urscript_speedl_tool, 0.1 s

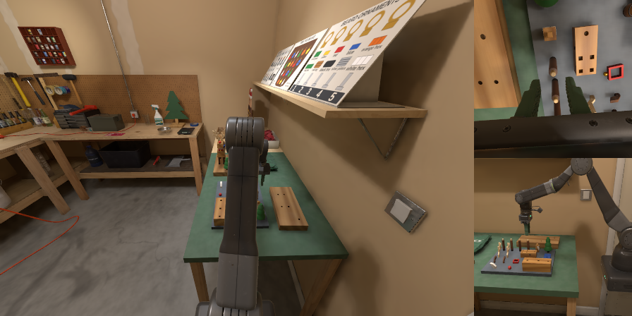R 117 542 714, 0 100 0, -100 0 -2, 34. Base. Camera 693, 0 47 88, 100 0 0

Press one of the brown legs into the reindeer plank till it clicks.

speedl(in_tool([0.003, 0.008, 0.161, 0.00, 0.00, 0.00]), a=5)
rq_move(177)
set_base([0.000, 0.000, 0.00])
